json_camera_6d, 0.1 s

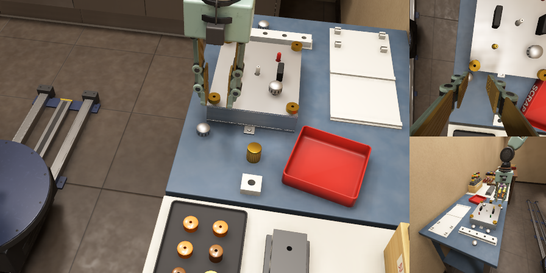R 27 -90 997, 0 67 74, 99 13 -11, 42. Camera 782, 1 -67 -74
{"arm": {"position": [0.027, -0.090, 0.997], "rotation": [0.170, -0.728, 0.664, 0.985, 0.128, -0.113], "gripper": 0.042}}

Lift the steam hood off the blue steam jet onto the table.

{"arm": {"position": [0.074, -0.117, 0.999], "rotation": [0.169, -0.729, 0.664, 0.986, 0.131, -0.107], "gripper": 0.042}}
